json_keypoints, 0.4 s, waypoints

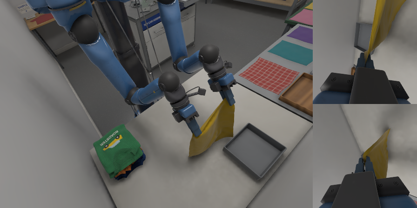R 584 -104 248, 61 -1 -79, -78 17 -61, 9. L 584 102 247, 62 -1 -79, -79 0 -62, 6. Base. Camera 760 -329 796, -56 28 -78, 61 77 -16
{"right": {"points": [510.6, -103.2, 342.3, 595.5, -106.5, 256.4, 573.2, -101.5, 238.9]}, "left": {"points": [510.3, 102.5, 341.9, 574.1, 101.8, 239.4, 594.8, 101.7, 255.6]}, "base": [0.0, 0.0, 0.000]}

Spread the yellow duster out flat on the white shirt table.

{"right": {"points": [471.1, -103.2, 309.4, 556.0, -107.0, 223.6, 535.7, -102.6, 207.4]}, "left": {"points": [471.3, 101.5, 309.3, 538.4, 100.8, 209.3, 554.4, 100.7, 222.1]}, "base": [0.1, 0.1, 0.000]}
